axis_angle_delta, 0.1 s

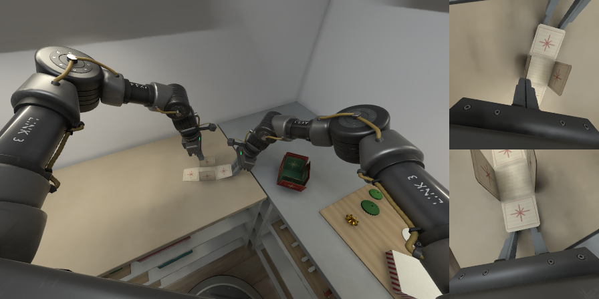R 583 36 815, -10 42 -90, 98 22 0, 29. L 590 182 872, 4 -17 -98, -97 -23 0, 0. Base. Camera 129 12 1425, 68 10 -73, 14 -99 0

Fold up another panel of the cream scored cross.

right position: 0.0 0.2 0.3; rotation: 0.97 0.24 0.00 5.5
left position: 0.0 0.0 -0.1; rotation: -0.59 0.75 0.31 0.1; gripper: 0.0
base: 0.0 0.0 0.0
